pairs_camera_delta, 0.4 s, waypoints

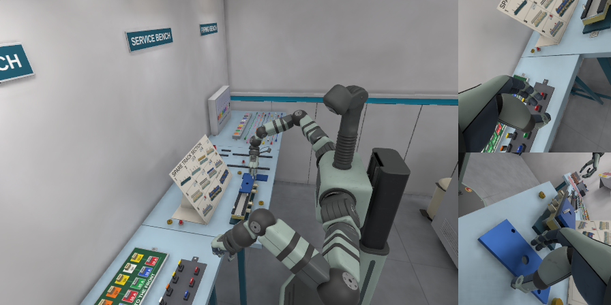R 153 134 1460, 5 88 47, -26 47 -85, 62, tips 13 2 104, 20 77 106, 5 77 105, -8 34 56. L -12 343 817, 6 88 48, 76 27 -59, 24, tips 13 -21 104, 19 -57 105, 5 -57 105, -8 -34 55. Base. Camera 842, -6 -88 -48

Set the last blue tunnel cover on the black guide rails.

R: position x=+1 y=+11 z=+5 grip=-1 thumb thumb_x=+0 thumb_y=+0 thumb_z=+0 index index_x=+0 index_y=+0 index_z=+0 middle middle_x=+0 middle_y=+0 middle_z=+0 ring ring_x=-1 ring_y=+0 ring_z=+0 | L: position x=+1 y=+0 z=-1 grip=+1 thumb thumb_x=+0 thumb_y=+0 thumb_z=+0 index index_x=+0 index_y=+0 index_z=+0 middle middle_x=+0 middle_y=+0 middle_z=-1 ring ring_x=+0 ring_y=+0 ring_z=+0
